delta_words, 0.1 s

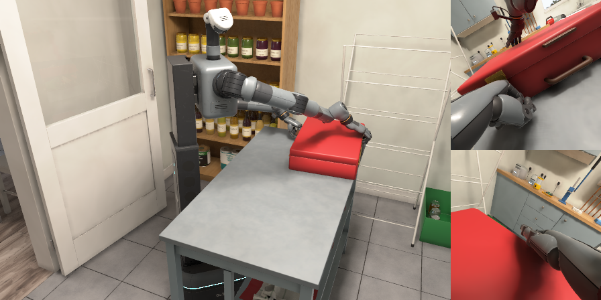R 681 865 1860, 8 98 19, 97 -3 -26, 0, tips 67 95 79, 27 83 105, 6 84 111, -16 80 106. L 396 942 2057, 8 97 -22, -93 15 34, 0, tips 38 -63 102, 25 -43 66, 6 -40 63, -13 -37 60. Base. Camera 1748, -1 44 90, 100 2 0

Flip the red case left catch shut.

R left 6 down 2 away 6 ccw 1t500500500i499491498m500500500r500499500 L right 5 up 1 near 3 tipleft 1t499498499i500500500m500498504r500500500 B500500500
